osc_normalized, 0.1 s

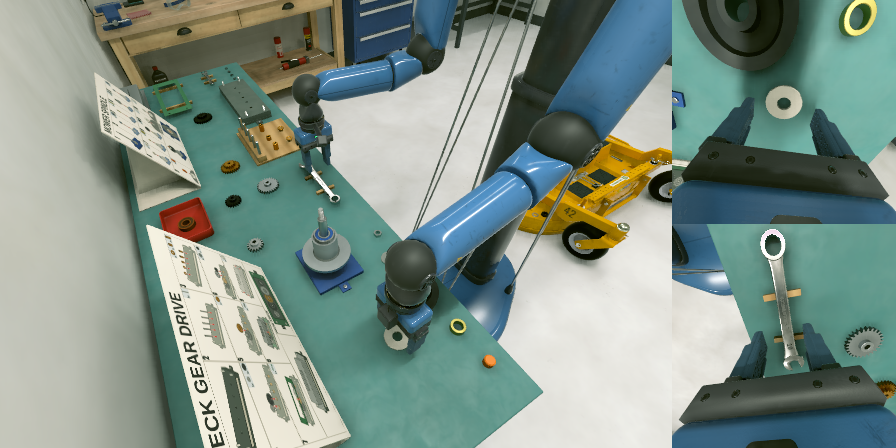R 421 -279 77, 0 0 -100, 100 1 0, 50. L 514 242 42, 0 0 -100, -6 100 0, 77. Base. Camera 720 439 673, -28 -60 -75, -87 49 -7

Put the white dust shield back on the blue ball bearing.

[0.000, 0.000, 0.000, 0.000, 0.000, 0.000, -0.07, 0.000, 0.000, -0.036, 0.000, 0.000, 0.000, -0.64, 0.000, 0.000, 0.000]
